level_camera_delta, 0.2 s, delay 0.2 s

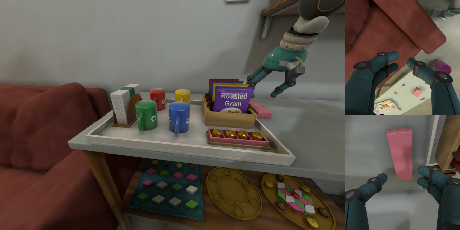R 315 119 390, 8 93 37, -98 0 20, 53, tips 0 -36 146, 12 34 147, -12 35 147. L -480 -13 88, -1 100 1, 53 1 -85, 13, tips 0 16 146, 12 -14 147, -12 -14 147. Base. Head -18 28. Camera 193, 0 47 88, 100 0 0

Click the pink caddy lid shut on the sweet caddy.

R504511506504494500501t500500500i500500500m500500500 L500500500500500500501t500500500i500500500m500500500 B500500500
